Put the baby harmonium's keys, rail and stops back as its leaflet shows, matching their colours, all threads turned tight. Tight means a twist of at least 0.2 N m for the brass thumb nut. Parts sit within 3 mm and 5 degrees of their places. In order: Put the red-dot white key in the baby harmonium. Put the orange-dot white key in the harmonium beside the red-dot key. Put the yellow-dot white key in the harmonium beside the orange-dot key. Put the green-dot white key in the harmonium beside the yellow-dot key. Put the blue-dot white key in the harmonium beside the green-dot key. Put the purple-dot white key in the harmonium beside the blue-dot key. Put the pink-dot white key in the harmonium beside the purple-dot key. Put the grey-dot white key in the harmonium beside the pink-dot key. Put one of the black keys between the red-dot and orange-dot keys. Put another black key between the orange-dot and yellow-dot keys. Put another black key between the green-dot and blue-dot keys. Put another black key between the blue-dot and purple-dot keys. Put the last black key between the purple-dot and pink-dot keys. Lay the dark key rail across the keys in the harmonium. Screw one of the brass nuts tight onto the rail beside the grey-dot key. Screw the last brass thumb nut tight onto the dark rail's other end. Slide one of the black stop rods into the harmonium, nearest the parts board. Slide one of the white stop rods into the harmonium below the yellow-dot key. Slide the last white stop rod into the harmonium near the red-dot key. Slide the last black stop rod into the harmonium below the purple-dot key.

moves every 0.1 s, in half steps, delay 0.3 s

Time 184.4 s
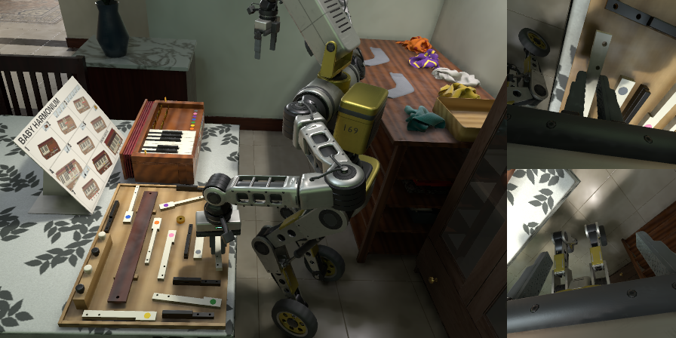C537 R519626601500600500551500586110e584583631 L487695418499600500401500489015e556625405

L459436594502536499500
L458444599500540500500
L456450603500542500500e384510507
L455456605502544499500
L453460606502542499500
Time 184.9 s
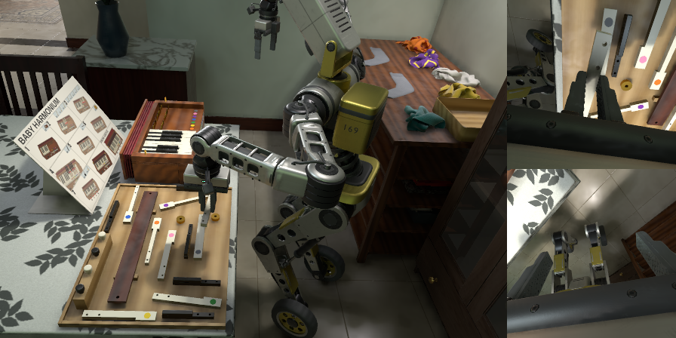C537 R519626601500600500551500586110e584582631 L478674438500600500401500515015e543623403

L456464606500542500500
L454466607501542502500
L453470608501542502500
L454474610500542500500
L454478610500542500500
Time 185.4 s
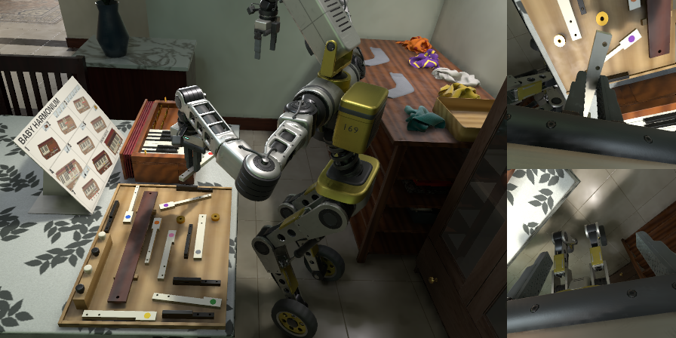C537 R519626601500600500551500586110e584582632 L465662467500600500415500553015e509625409

L452482611501542502500
L452486611501542502500
Re502500499 L453490613501542502500e443474598
L453494613501542502500e456462599
L451498610501542502500e463472606
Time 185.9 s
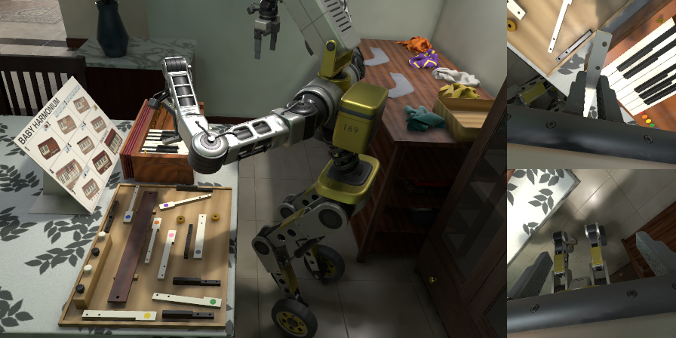C537 R519626601500600500551500586110e584582632 L451656498500600500443500582015e480626433

L451508610501542502500e472486607
L453522608501538502500
L455538605501536502500
L461552585501526502500
L471560558501516502500
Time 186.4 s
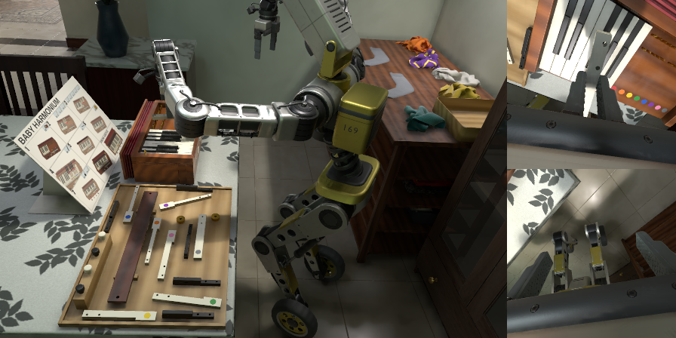C537 R519626601500600500551500586110e584582631 L438656529501600500480500598015e467620462

L482562533502508503500
L492560513
L497542502
L497516500500500500500
L499502498
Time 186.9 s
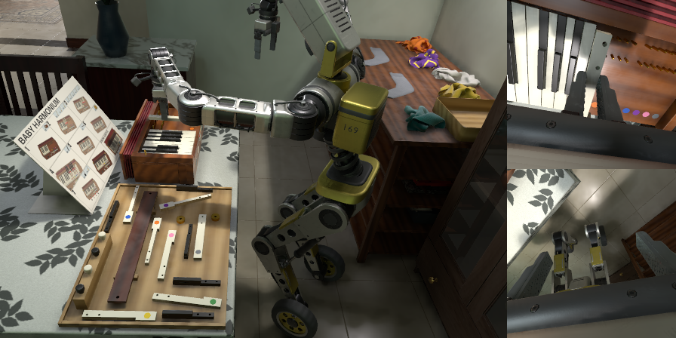C537 R519626601500600500551500586110e584582631 L430671546500600500498500600015e465624484

hold
hold
L500502500500500497500
L501506502501500494500
L501508502501500494500
L498508501
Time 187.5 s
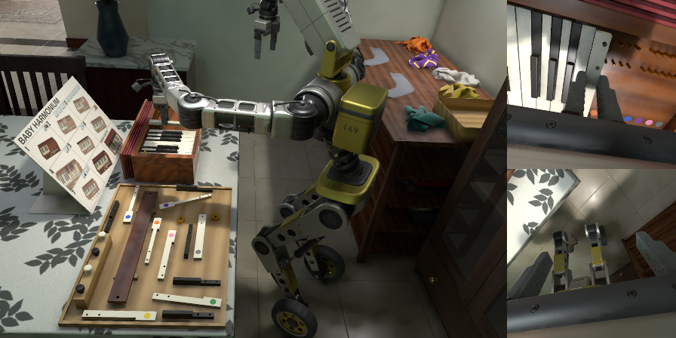C537 R519626601500600500551500586110e584582631 L430674546500600500498500600015e465627484

L498510501
L500514500
L500516500
L499514498
L500512500
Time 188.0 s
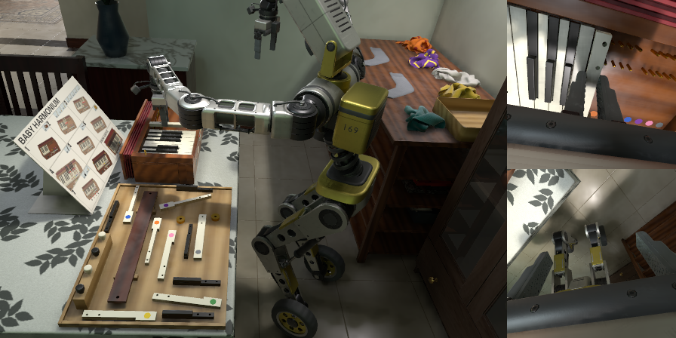C537 R519626601500600500551500586110e584582631 L430676547503600501498499600015e465628485

L500510500500502500500
L500508500
hold
hold
L500500500500500500510
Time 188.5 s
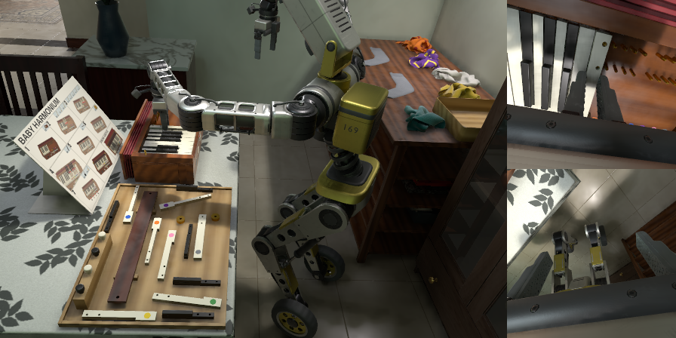C537 R519626601500600500551500586110e584582631 L430680547503600501499499600015e465630485

L500500500500500500506
hold
hold
L500498500
L500486500
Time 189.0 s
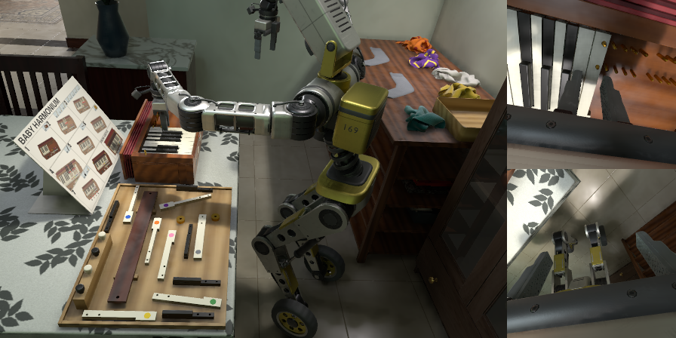C537 R519626601500600500551500586110e584582631 L430681547503600501499499600023e465630484

L500468500
L500458500
L502460499
L500474500
L500488500
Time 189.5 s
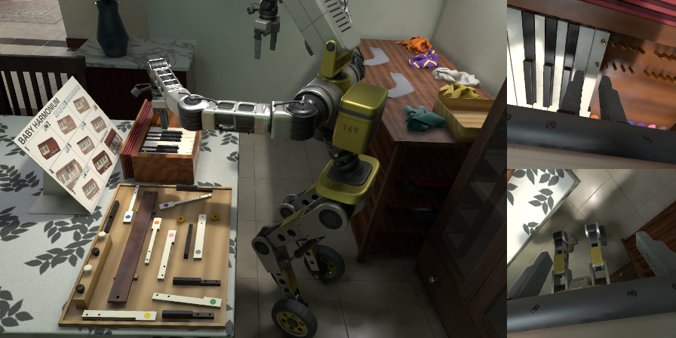C537 R519626601500600500551500586110e584582631 L430677547503600501499499600021e465628485

L500498500
hold
hold
B506500500
B516500500
B524500500
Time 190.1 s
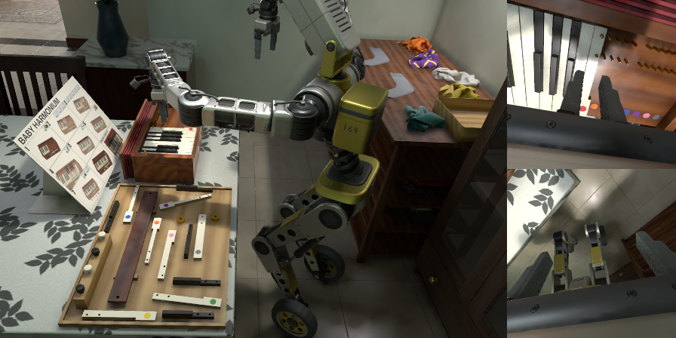C537 R519626601500600500551500586110e584582631 L430671547503600501499499600021e465625485

B522500500
B511500500
hold
hold
hold
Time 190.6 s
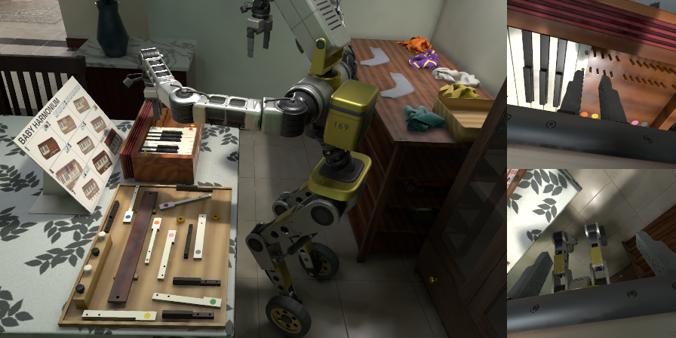C537 R512626605500600500551500586110e576582636 L423672551503600501499500600021e458625489

hold
hold
L501500494500500500496
L505498466500498500500
L509494434500492500500
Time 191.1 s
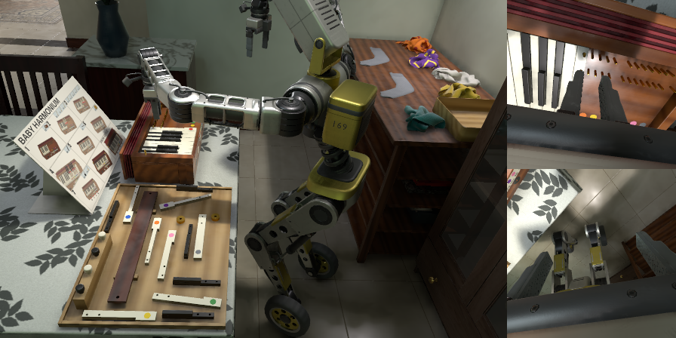C537 R512626605500600500551500586110e576582636 L423671551503600501499499600021e458625489

L511490403500482500500
L514492383499472498500
L516494372497460500500
L516494372497452500500
L517494374500450500500
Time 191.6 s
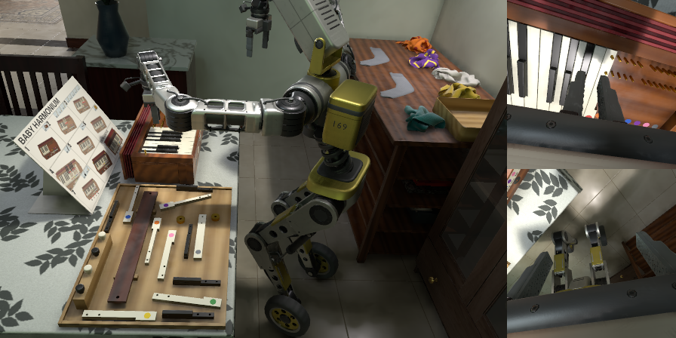C537 R512626605500600500551500586110e576582636 L425670534503600501489499599017e459626468

L516498372497448500500
L516500372497448500500
L516502372499448498500
L516504372499450498500
L516508375498450501500
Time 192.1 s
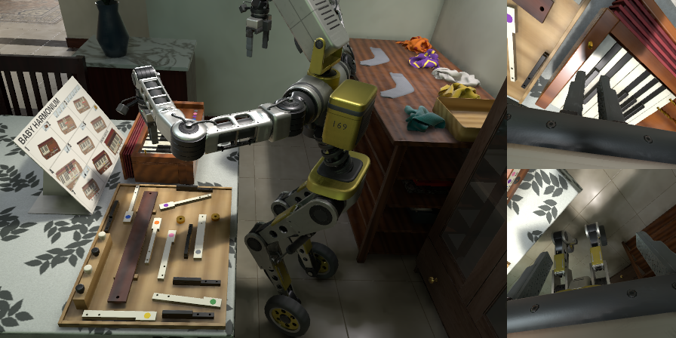C537 R512626605500600500551500586110e576582636 L429669503502600501450500587017e468627443

L516512375498450501500
L516514375497450500500
L516520375497448500500
L515530378500450500500
L515540381500452500500e565500467
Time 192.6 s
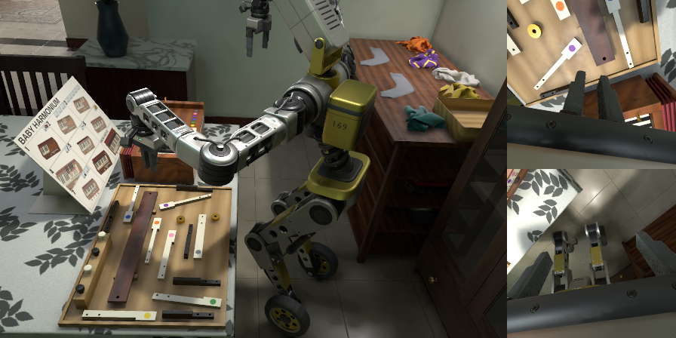C537 R512626605500600500551500586110e576582636 L435671464501600501413500549017e493626418

L514550386498456501500e557500476
L510566409498466501500e538500485
L509578431498478501500
L503574460498490501500
L501562484500496500500
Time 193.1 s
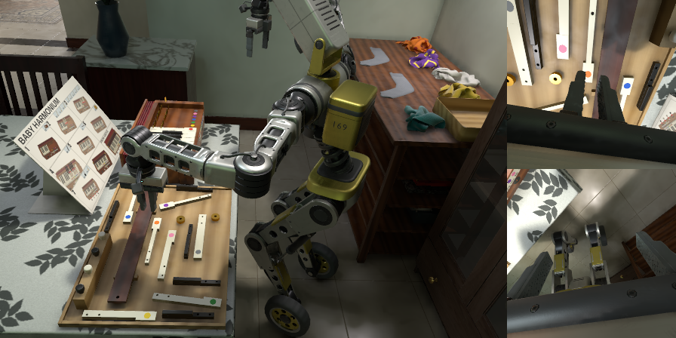C537 R512626605500600500551500586110e576582636 L439682431500600500400500505017e509625411

L500536497
hold
L501500502
hold
L500502500500500500497
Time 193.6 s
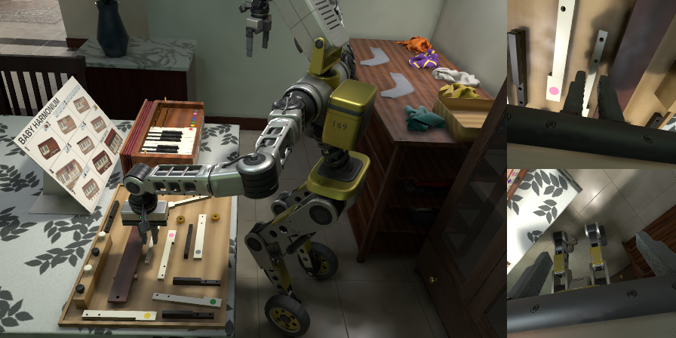C537 R512626605500600500551500586110e576582636 L440697424500600500400500498017e509625411

L498514501
L497528502500502500500
L498526501
L500516500
hold
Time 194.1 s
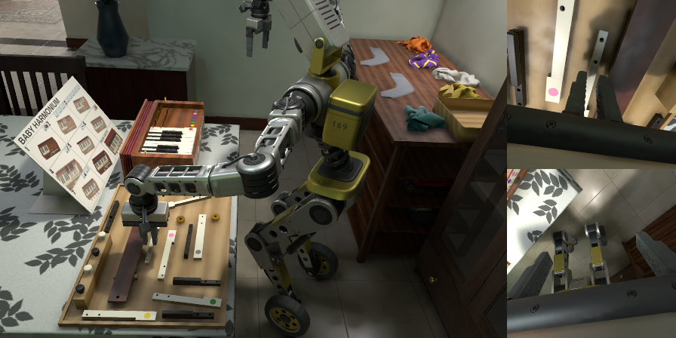C537 R512626605500600500551500586110e576582636 L440698424500600500400500498014e509625411

L500502500500500500486
hold
hold
hold
L500494500
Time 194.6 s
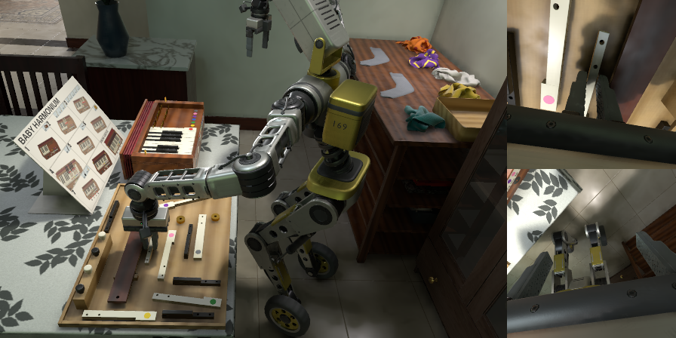C537 R512626605500600500551500586110e576582636 L440702424500600500400500498012e507625411

L501468502
L500440507
L498420528500506500500e508504497
L496412555500516500500e494508502
L495418578499526498500
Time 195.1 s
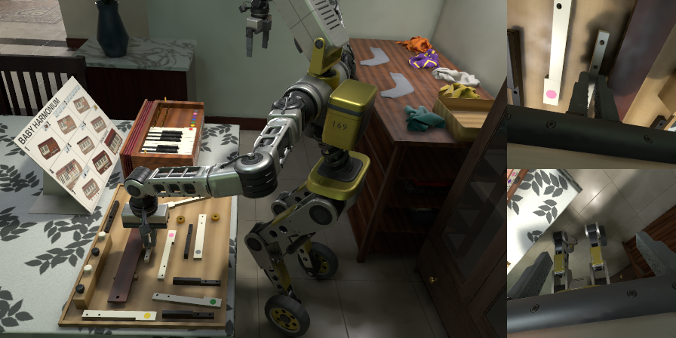C537 R512626605500600500551500586110e576582636 L440698425500600500400500499009e508625411

L494426594499534498500
L494436604500540500500
L493442609502542499500
L492450612502544499500
L493456614500544500500
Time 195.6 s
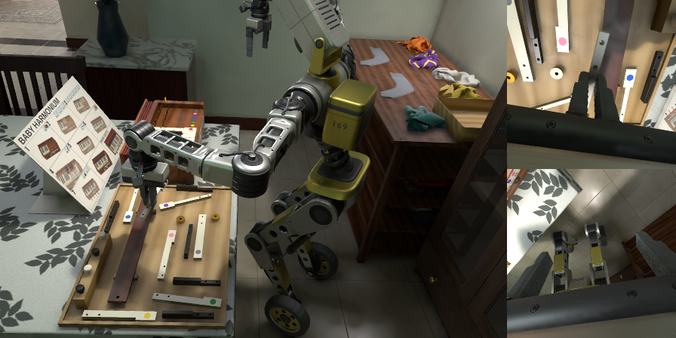C537 R512626605500600500551500586110e576582636 L439676444500600499402500521009e505626412

L493460616500544500500
L493462616500544500500
L491468617502544499500
L493472619502542499500e432490577
L493476619500542500500e436484586
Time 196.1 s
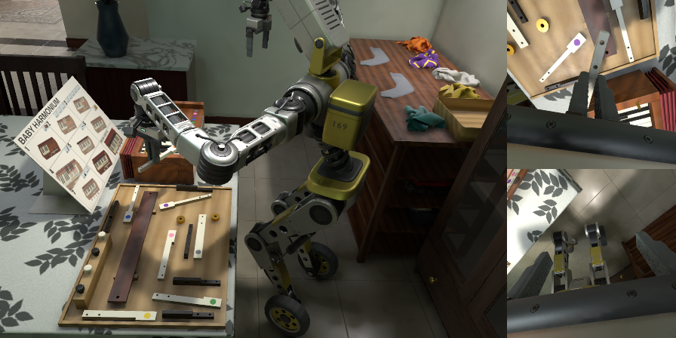C537 R512626605500600500551500586110e576582636 L436662475500600499420500559009e486626423

L491482620501544502500e443486591
L492488622501544502500e451488595
L493492624501544502500e460474598
L494498621500542500500e468476602
L491506620502542499500e474488608
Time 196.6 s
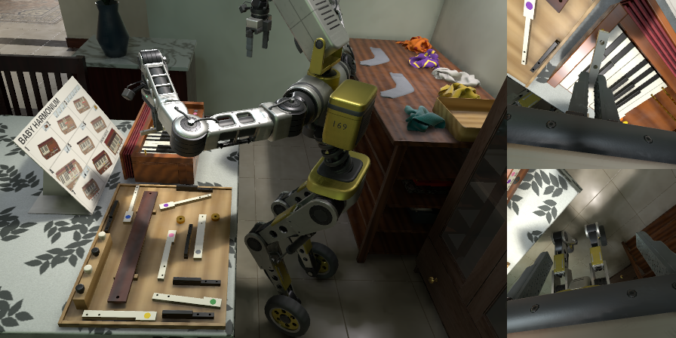C537 R512626605500600500551500586110e576582636 L434656509500600500451500587009e467623445

L491524617503540500500
L494540611501534502500
L493554586501524502500
L495562558501514502500
L497564530501506502500
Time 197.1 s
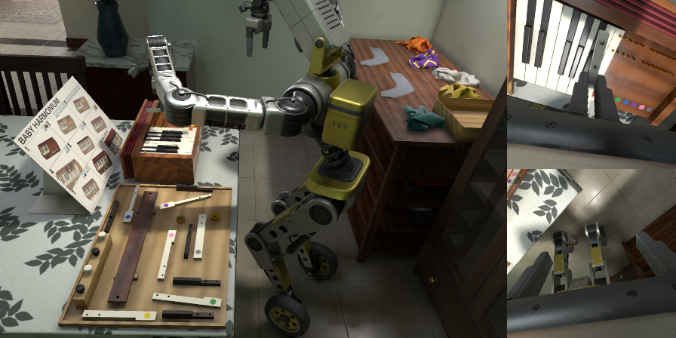C537 R512626605500600500551500586110e576582636 L431660545501600499492501600009e458620480

L498558511
L497534502
L499510498502500499500
hold
hold
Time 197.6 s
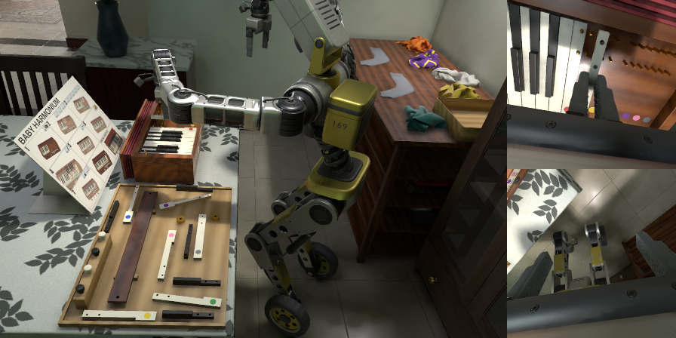C537 R512626605500600500551500586110e576582636 L431674553500600499499501600009e458626487

L500506500
L500510500
L500510500
L500508500
L500512500
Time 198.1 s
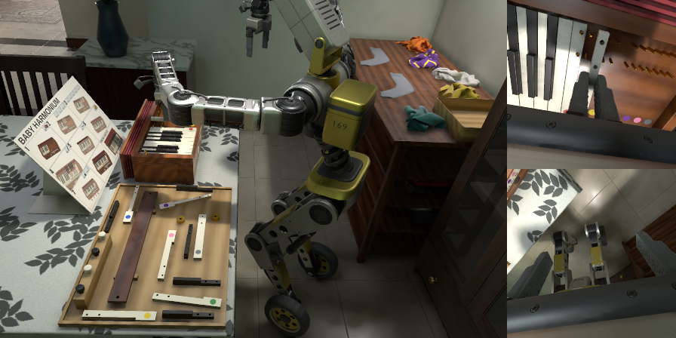C537 R512626605500600500551500586110e576582636 L430675553500600500499500600009e458627487

L500514500
L500514500
L500514500
L500512500
L500510500500502500500
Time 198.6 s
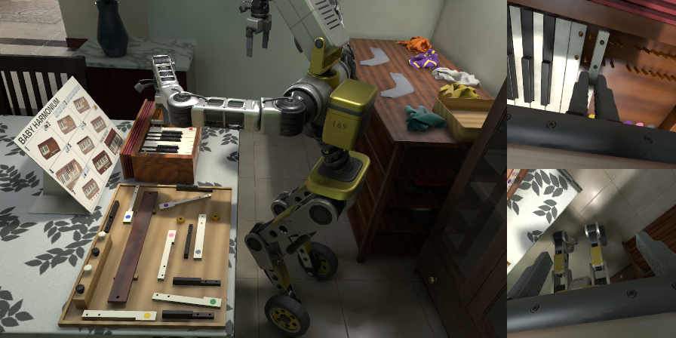C537 R512626605500600500551500586110e576582636 L430678553500600500499500600009e458628487

hold
hold
hold
L500500500500500500510
L500500500500500500506
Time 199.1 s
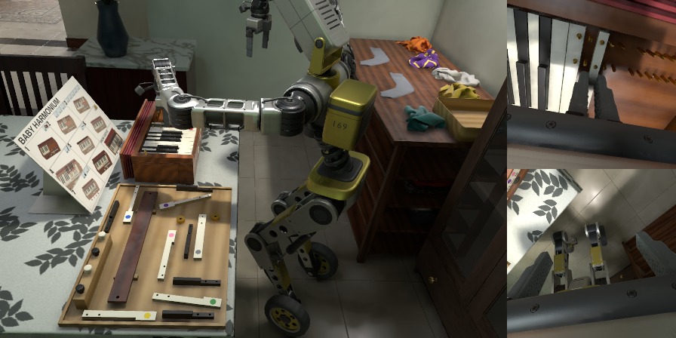C537 R512626605500600500551500586110e576582636 L430681553500600500499500600009e458629487

hold
hold
L499484498
L499458498
L500442490
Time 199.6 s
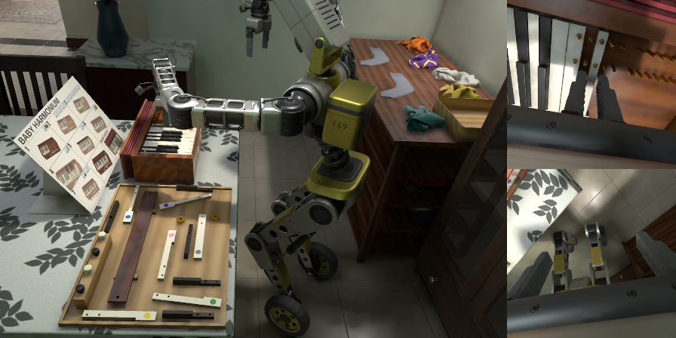C537 R512626605500600500551500586110e576582636 L430681553500600500499500600015e458629487

L502444476
L502448449500500500508
L503450416
L504456393
L505468385
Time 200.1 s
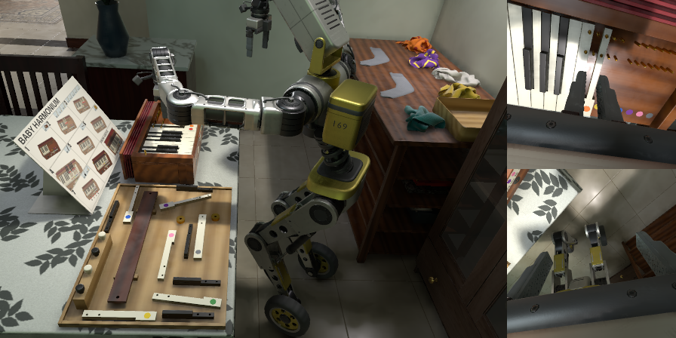C537 R512626605500600500551500586110e576582636 L431669549500600500500500600015e458625484

L505478380
L505484380
L503490379
L505494378
L505496378500498500500
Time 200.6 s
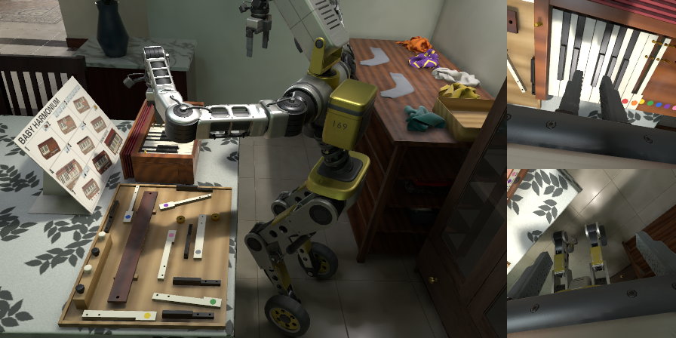C537 R512626605500600500551500586110e576582636 L432659519500600501499499600023e461622459

L505500378
L505502378
L505504380
L505508380
L503510379
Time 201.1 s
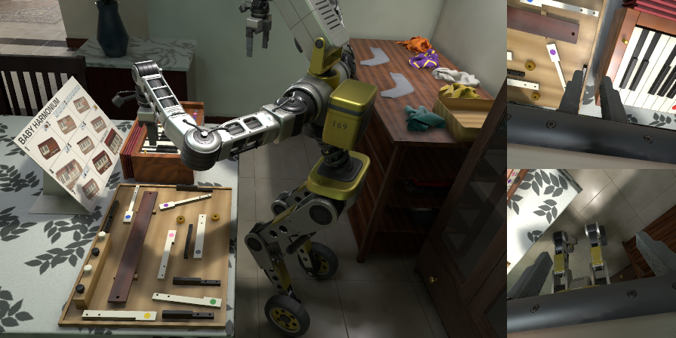C537 R512626605500600500551500586110e576582636 L434658485499600501499499600023e476624433

L505512378
L506514379e556508464
L505516380e550508471
L503518382e544506475
L505520380e539502482
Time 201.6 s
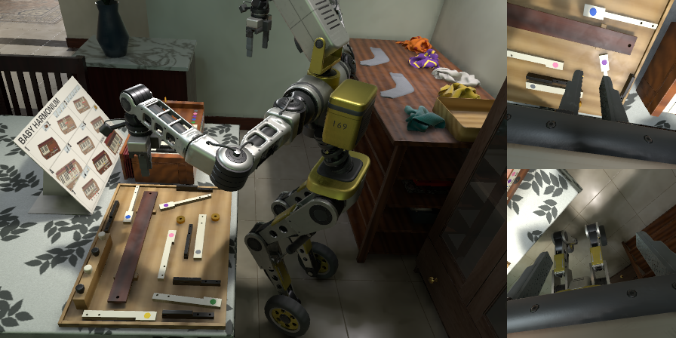C537 R512626605500600500551500586110e576582636 L436660451500600501499499600023e494626417

L505524380e531502485
L506528382497498500500e525502490
L504532383e517500493
L504536386e509500496
L504540386e498500501
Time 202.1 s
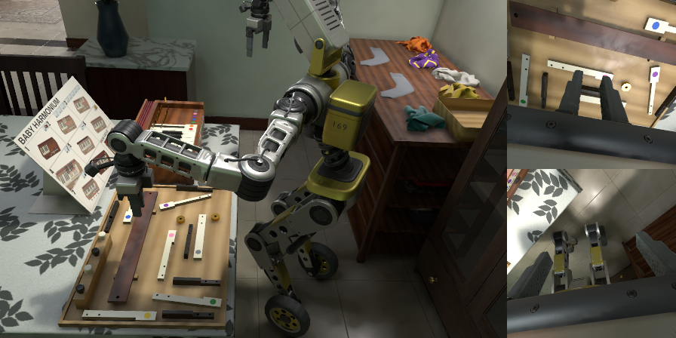C537 R512626605500600500551500586110e576582636 L437666418500600501498499600023e507627412

L503548389e486500505
L502558394e473500510
L501568410500500500500e459502515
L501576430e448506523
L499572454
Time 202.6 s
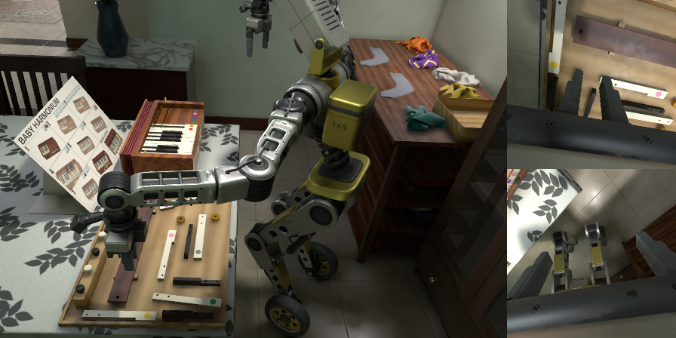C537 R512626605500600500551500586110e576582636 L439678387500600501498499600023e507627411

L496562478
L497542492
L499518498498500501500
hold
hold
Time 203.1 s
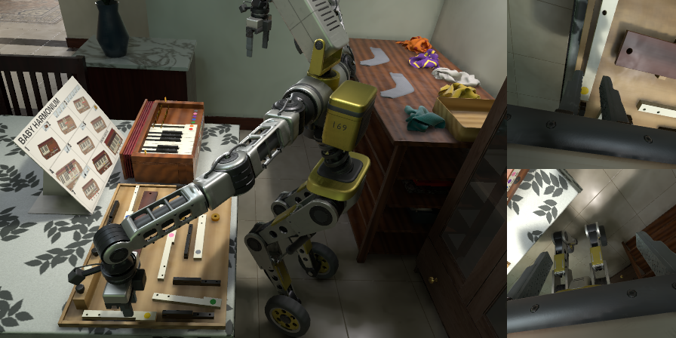C537 R512626605500600500551500586110e576583636 L440696373501600501498499600023e496629417

hold
L498514501500502500500
L498526501
L498524501500502500500
L497514500
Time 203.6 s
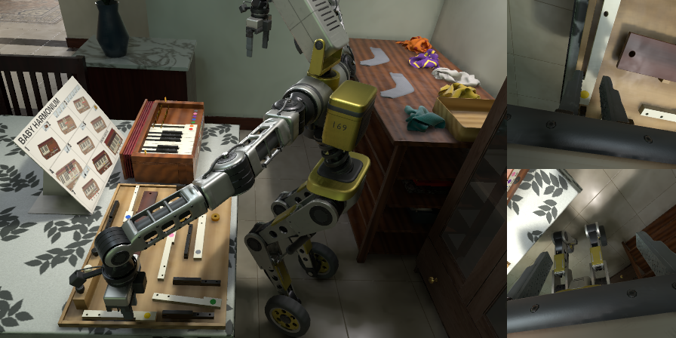C537 R512626605500600500551500586110e576583636 L440698373500600500498500600023e495629417

L500506500
hold
hold
hold
L500500500500500500477
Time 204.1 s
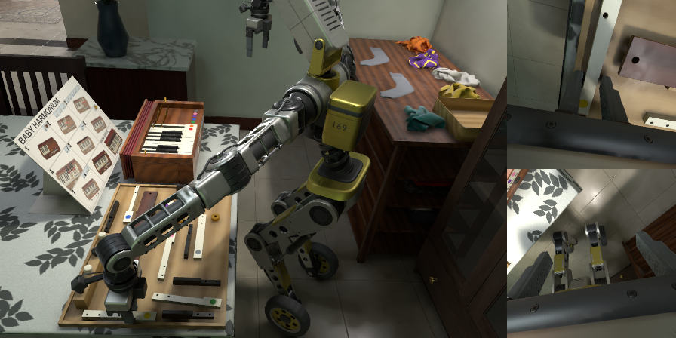C537 R512626605500600500551500586110e576583636 L440702373500600500499500600023e493630418

hold
hold
hold
L500496500
L498466501
L498432504
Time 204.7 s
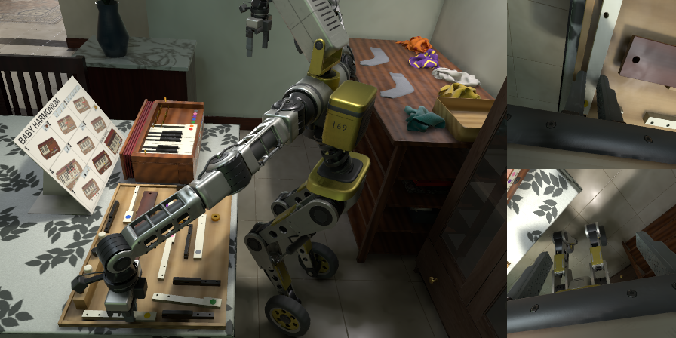C537 R512626605500600500551500586110e576583636 L440702373500600500499500600015e493630418

L501406512
L503396525
Re498500501 L503402552e544496478
L504414581e544500483
L504428601e537502486
